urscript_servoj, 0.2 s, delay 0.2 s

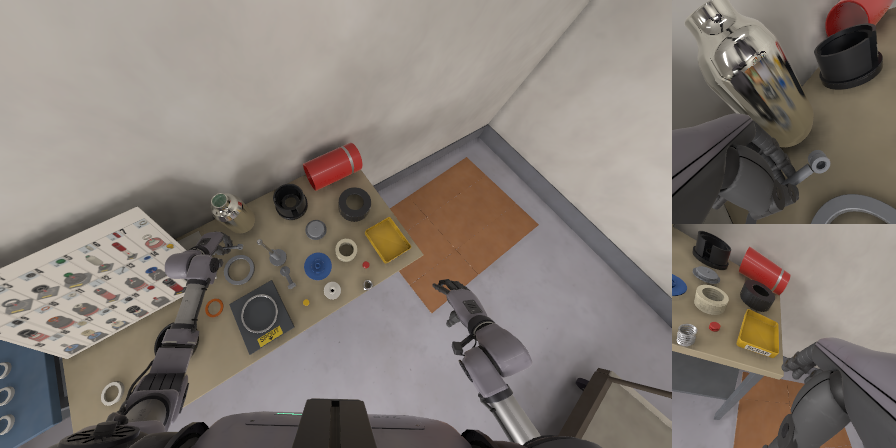R joints -53 35 131 7 -38 22, 230 -340 173, 0 0 -100, 99 15 0, 96, tips 15 -12 123, 26 105 124, 5 106 125, -16 106 122, -40 102 103. L joints -9 26 88 30 -42 2, 423 429 67, 0 -9 -100, -100 -6 0, 7, tips 15 -36 124, 21 -58 126, 5 -58 126, -12 -43 55, -28 -40 51. Torso joints 558. Base. Camera 214 1 924, 35 1 -94, 2 -100 0
servoj([-0.9304, 0.6057, 2.2889, 0.1221, -0.6678, 0.3893]) # right
rq_move(0) # right
set_thumb([0.015, -0.012, 0.123]) # right
set_index([0.026, 0.105, 0.124]) # right
set_middle([0.005, 0.106, 0.125]) # right
set_ring([-0.016, 0.106, 0.122]) # right
set_little([-0.040, 0.102, 0.103]) # right
servoj([-0.1546, 0.4507, 1.5302, 0.5166, -0.7339, 0.0414]) # left
rq_move(237) # left
set_thumb([0.015, -0.036, 0.124]) # left
set_index([0.021, -0.058, 0.126]) # left
set_middle([0.005, -0.058, 0.126]) # left
set_ring([-0.012, -0.043, 0.055]) # left
set_little([-0.028, -0.040, 0.051]) # left
set_torso([0.558])
set_base([0.000, 0.000, 0.0000])

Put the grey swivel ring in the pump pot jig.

servoj([-0.0844, 0.3923, 1.3647, 0.3853, -0.6506, 0.1735]) # left
rq_move(255) # left
set_thumb([0.016, -0.049, 0.120]) # left
set_index([0.021, -0.051, 0.123]) # left
set_middle([0.005, -0.052, 0.123]) # left
set_little([-0.027, -0.039, 0.052]) # left
